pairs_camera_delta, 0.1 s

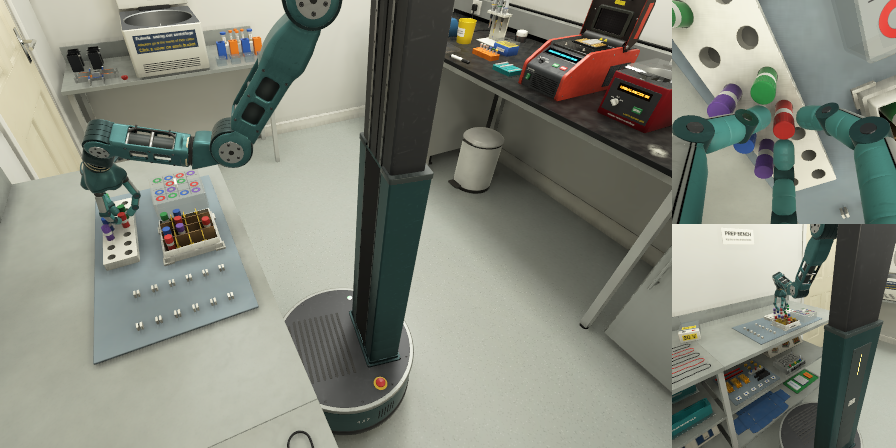R -552 -27 996, 0 76 65, 87 33 -38, 25, tips 0 -21 152, 18 10 152, -18 10 153. Base. Camera 705, 0 -76 -65

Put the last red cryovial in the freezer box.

position x=+0 y=+1 z=+1 grip=-10 thumb thumb_x=+0 thumb_y=+5 thumb_z=+0 index index_x=-4 index_y=-2 index_z=+0 middle middle_x=+5 middle_y=-3 middle_z=+0 | base forward=+0 left=+0 turn_left=+0.0
